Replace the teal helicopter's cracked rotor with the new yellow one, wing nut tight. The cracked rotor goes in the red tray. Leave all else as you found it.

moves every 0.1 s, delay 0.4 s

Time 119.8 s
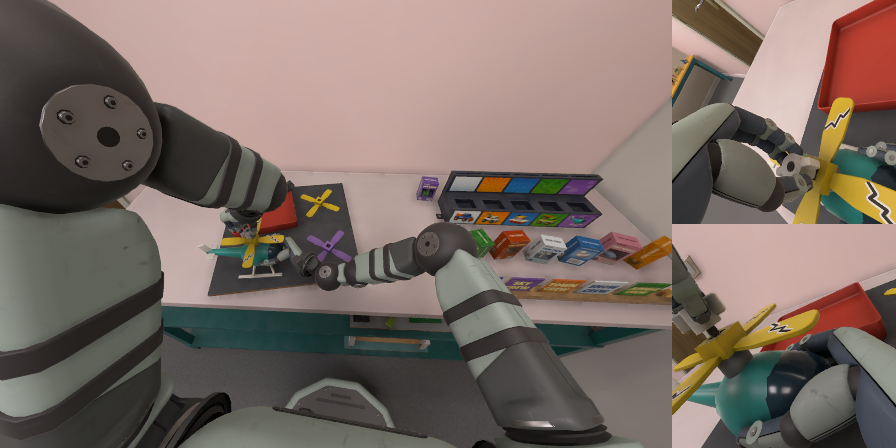C549 R449632338402518496496499600066t513500604i518577606m503580606r489576603e541578300 L442610337500600500597500476014t512475604i520449605m506449605r491465547e465516277 E508549

L501499497500444500500
L501499497500443500500
L501498498500444499500
L501498498500444499500
L501497498500445500500e466515517
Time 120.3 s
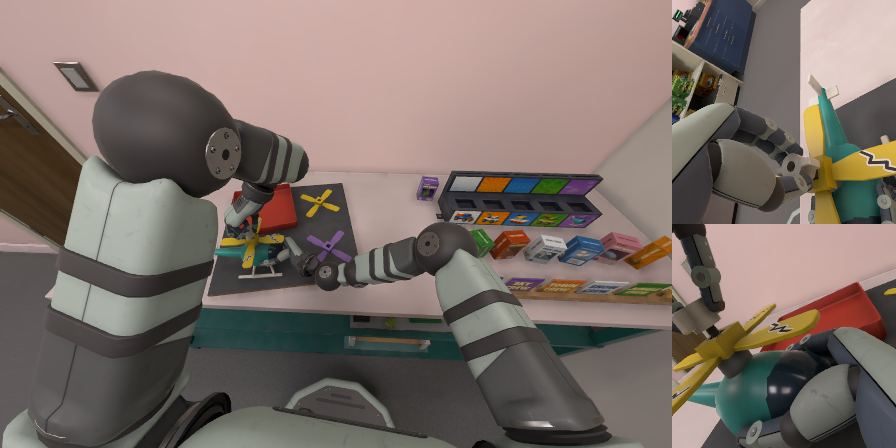C549 R449633338402518496496499600066t513500604i518577606m503580606r489576603e541578300 L442610336499600500579500561013t512475604i520449605m505449605r491464547e466526289 E508549

L501497497500446500500e452507511
L501496497500452500500e443502504
L501496497500463500500e445504500
L501497498500478500500e464505499
hold
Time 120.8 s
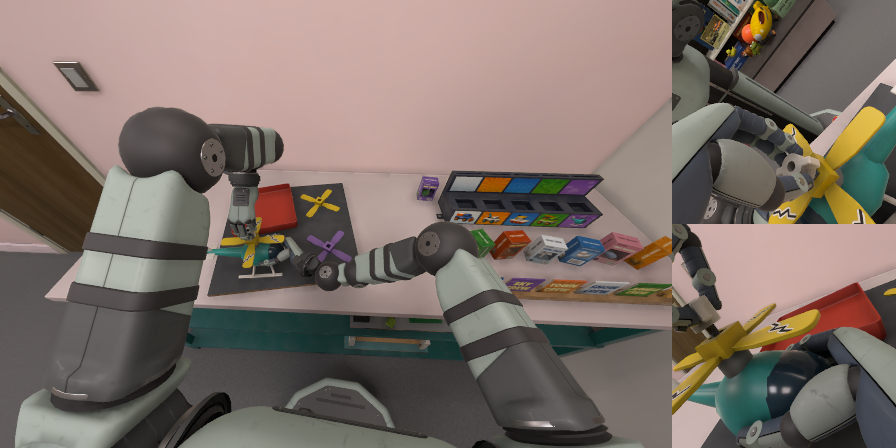C549 R449632338402518496496499600066t513500604i518577606m503580606r489576603e541578299 L442610336500600500491500600013t513475604i520449605m505450605r491464547e455536301 E508549

hold
L503500498
hold
Lt501478492
hold
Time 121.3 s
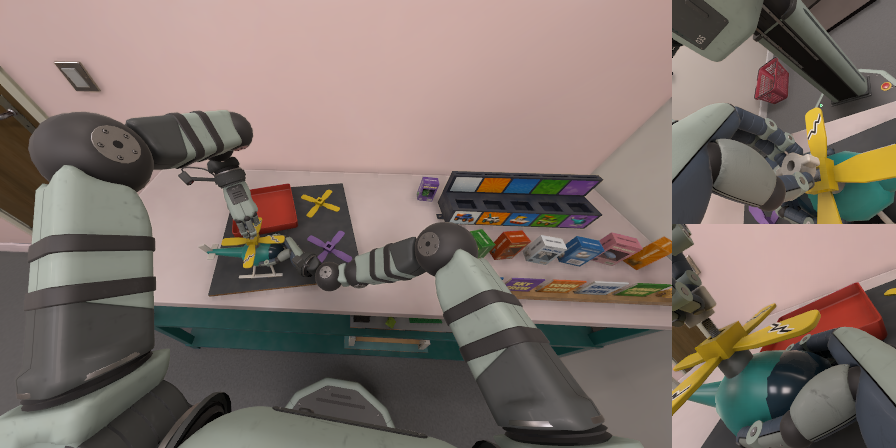C549 R449633338402518496496499600066t513500604i518577606m503580606r489576603e542578300 L443609336500600500448500585013t514475604i520449605m505450605r491464547e433537302 E508549

hold
L501497498501500500500
L500494498
Rt502531497i498483499r502496500 L498489499e506492495
L493486501500501500500e512490494
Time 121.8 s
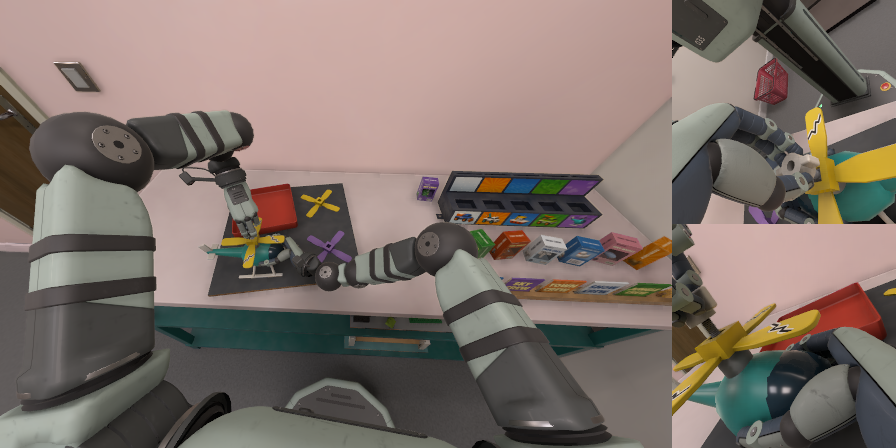C549 R449633338402518496496499600066t513500604i518577606m503580606r489576603e541578300 L443609336500600500448500585013t513475604i520449605m505450605r491464547e433538302 E508549

L481485504500507500500
L468485507500513500500
L458490509500518500500t500479492
L452496511500520500500
L450505512501521501500
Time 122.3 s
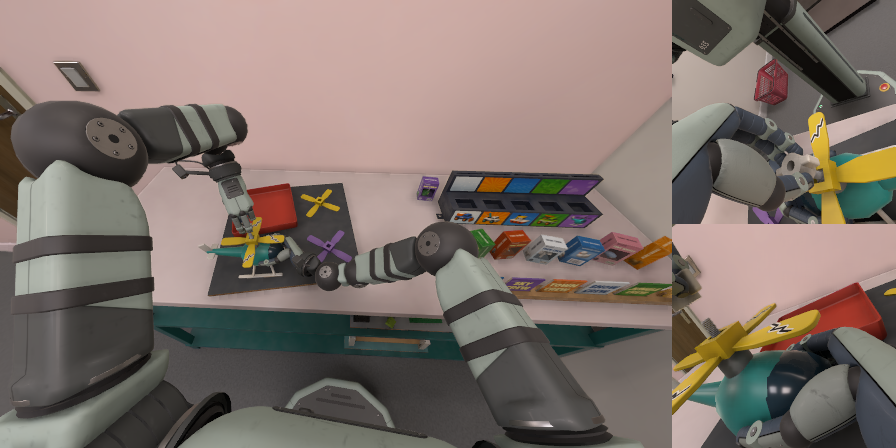C549 R449632338402518496496499600066t513500604i517577605m503580606r490576603e542578300 L439604337500600500451500587013t513475604i520449605m505450605r491464547e437533300 E508549

L451511511501520501500
L453518511501520500500
L456524510500520500500
L461531509500520501500
L466536508501520501500
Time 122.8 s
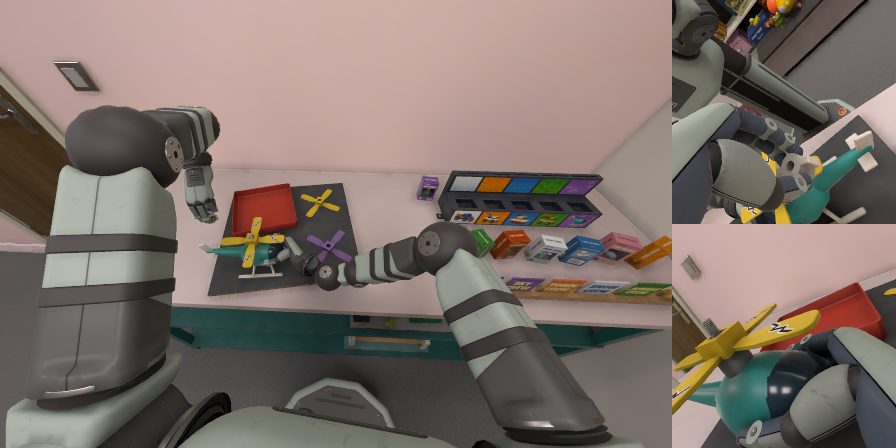C549 R449632338402518496496499600066t513500604i517577605m503580606r490576603e541578300 L415603343500600500483500599013t512475604i520449605m505449605r491464547e442538304 E508549

L471541506501520500500
L477544504501520500500
L485545503501520500500
L491544502501519501500
L496538500501515501500
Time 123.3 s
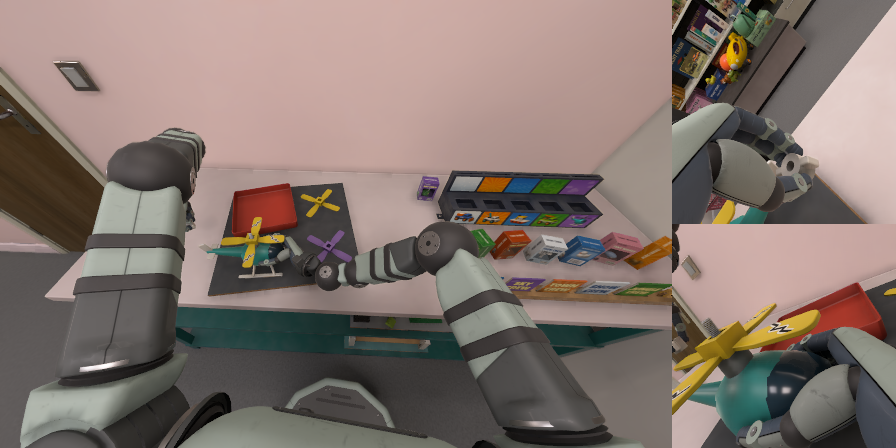C549 R449632338402518496496499600066t513500604i517577605m503580606r490576603e542578299 L395620348500600500520500598013t512475604i520449605m505449605r491464547e436552310 E508549

L499528499501510500500
L500518498
L500512498
L501507499
L501504499
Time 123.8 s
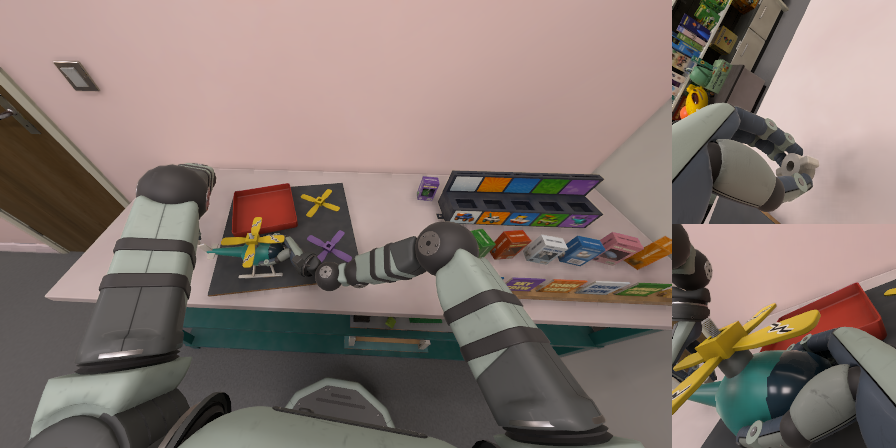C549 R449632338402518496496499600066t513500604i517577605m503580606r490576603e542578299 L389640349500600500546500589013t512475604i520449605m505449605r491464547e437560312 E508549

hold
hold
hold
hold
hold
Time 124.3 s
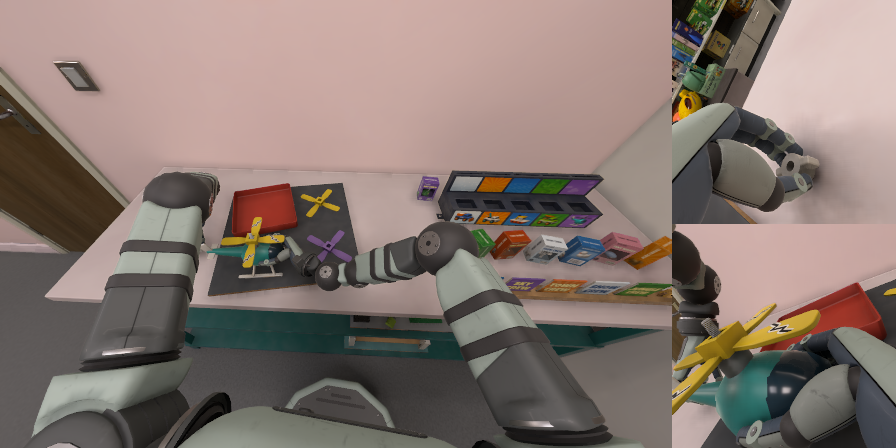C549 R449632338402518496496499600066t513500604i517577605m503580606r490576603e542578299 L389646349500600501548499588013t512475604i520449605m505449605r491464547e436564313 E508549

L501498498
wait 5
Le499511503
Ri499483500r500496500
Le498514502
Le499517503
Le499518502
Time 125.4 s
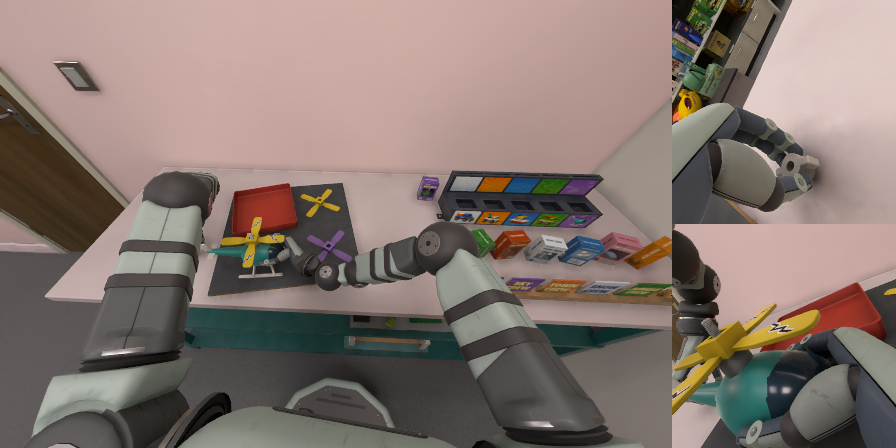C549 R449632338402518496496499600066t513500604i517577605m503580606r490576603e542578299 L389645349500600501548499588013t512475604i520449605m505449605r491464547e436565313 E508549

Le500519502
L501499498499500501500t501480493m500509496e502523502
Lt500490497i499505498m500505498e502519500
L501500498500500500500t500501500i500499500m500501500
L501500498m500499500
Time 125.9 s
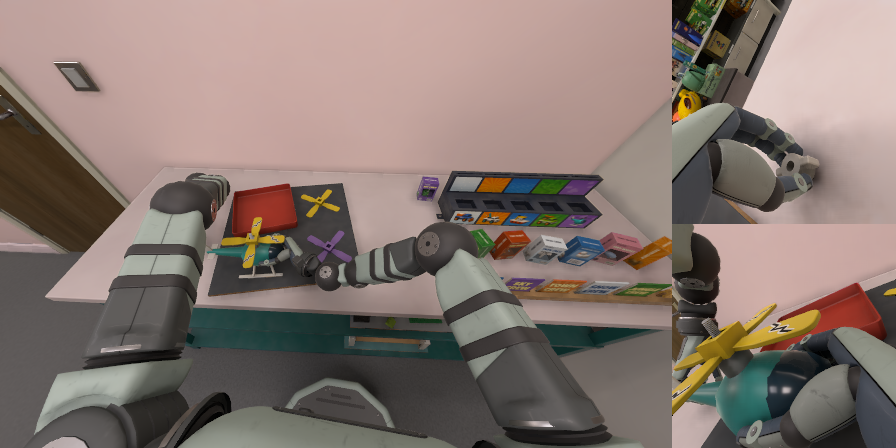C549 R449633338402518496496499600066t513501604i517577605m503580606r489576603e542578299 L389646350500600501548499588013t512475604i520449605m505449605r491464547e435570314 E508549

hold
Lt500500499i500499500m500499500
Lt500501500i500498500m500498500
Lt500505500i500494500m500494500r500500501
L501498498t500508500i500490499m500489499r500501504
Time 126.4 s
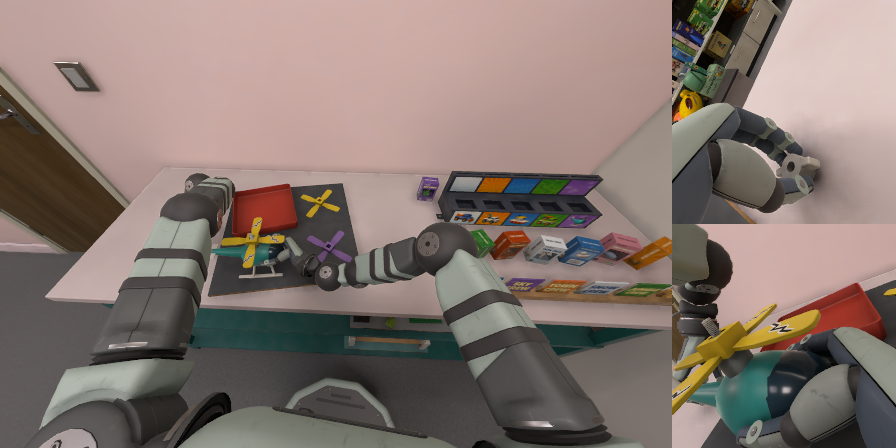C549 R449633338402518497496499600066t513501604i517578605m503580605r489576603e542578299 L389646350500600500548500588017t512477604i520448606m505448605r491464547e435575314 E508549

L501493498t500510500i500489500m500489500r500502505
L501485498500501500500t501510500i500489500m500489500r500502506
L502475498500503500500t501506500
L503465498501505501500i500497500r500501503
L508457497504510501500r500500502
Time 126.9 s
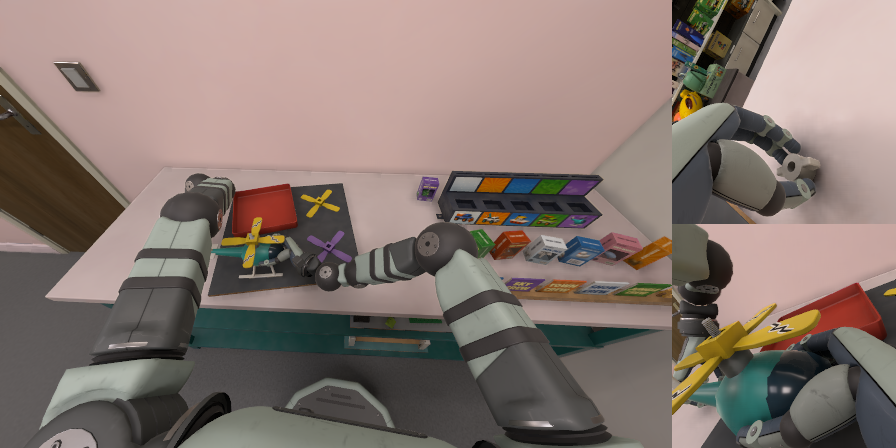C549 R449633338402518496496499600066t513501604i517578605m503580605r489576603e542578299 L389646349500600500548500588031t512483604i520440605m505440605r491464549e435574314 E508549

L515451494506516501500
L523449491507521502500
L530453489507522503500
L537460488507521503500
L543466488507521503500e511453465
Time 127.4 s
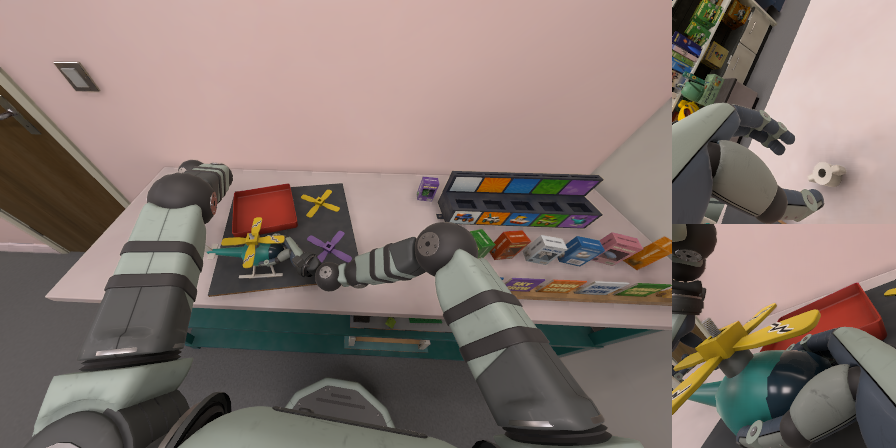C549 R449633338402518496496499600066t513501604i517577605m503580605r489576603e542578299 L391633349500600502555498584046t513490604i520432605m505431605r491466555e437561313 E508549

L546473486506521504500e514462467
L549478485506521505500e515470469
L551485485507521505500e512478474
L552491485507521505500e514484479
L550497486506520505500e517489485
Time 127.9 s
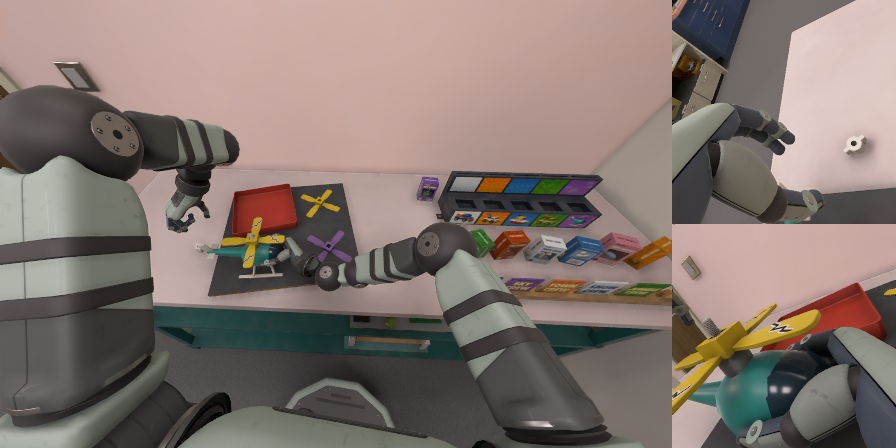C549 R449633338402518496496499600066t513501604i517578605m503580605r489576603e542578300 L407611345499599516582492557047t513490604i520432605m505431605r491466555e438528296 E508549

L544502487505517505500
L534508490504514504500
L522511493503510503500
L511510496502506502500
hold
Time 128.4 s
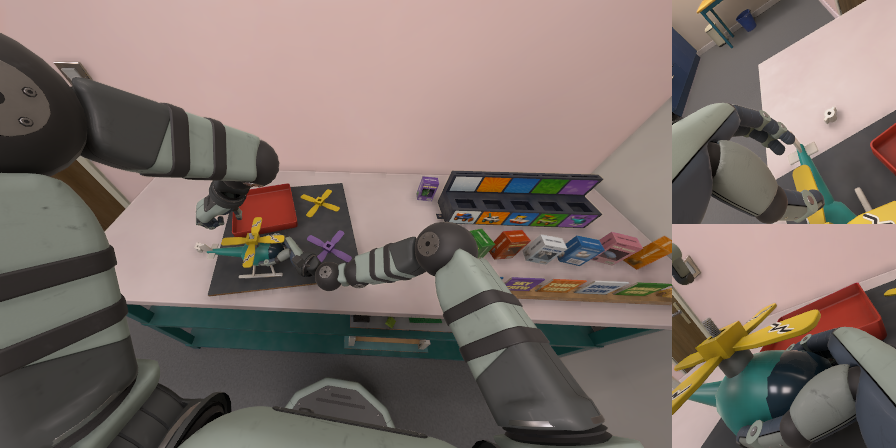C549 R449633338402518496496499600066t513501604i517578605m503580606r489576603e541578300 L434604339498596529598496518047t513490604i520432605m505431605r491466555e447515281 E508549

L501501498
Rt501530497i500482500m500490499r502496500
hold
hold
hold
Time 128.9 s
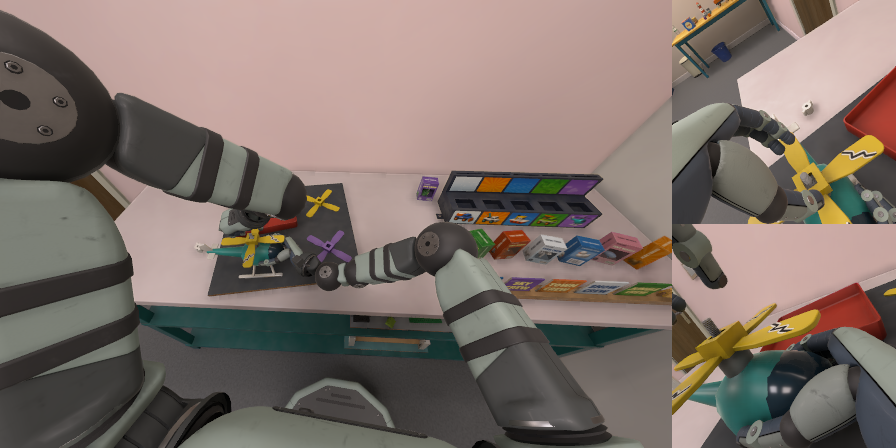C549 R449633338402518496496499600066t513501604i517578605m503580606r489576603e541578300 L442608336498594533600500506047t513490604i520432605m505431605r491466555e451516282 E508549

L500499500
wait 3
Li500498500m500501500
Lt499505501i498493501m500511496
Lt500513501i496486500m499527480
Lt500517499i495483498m500529465
Lt501515498i495487498m502518468
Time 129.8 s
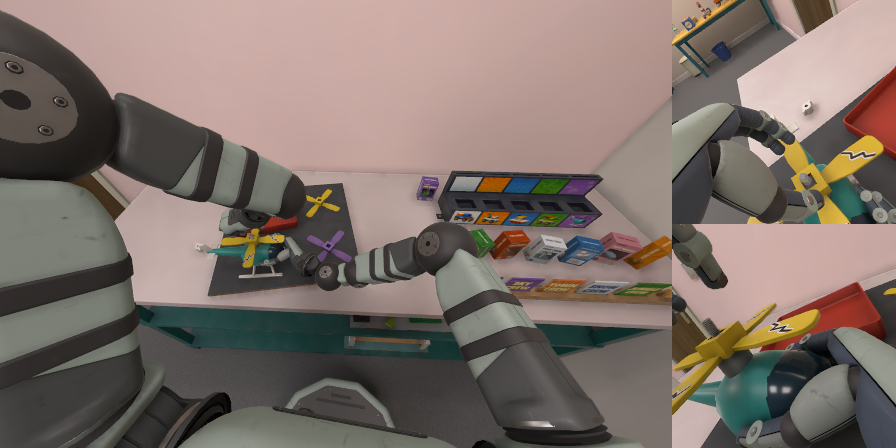C549 R449633338402518496496499600066t513501604i518577605m503580605r490576603e541578300 L442608337498594533600500506047t513490604i520432605m505431605r491466555e451516282 E508549

Lt500509498m501507481
Lt500504499m500503493
Lm500501495
Li499503501m500499496
L500504498t500497501i500509501m500499497
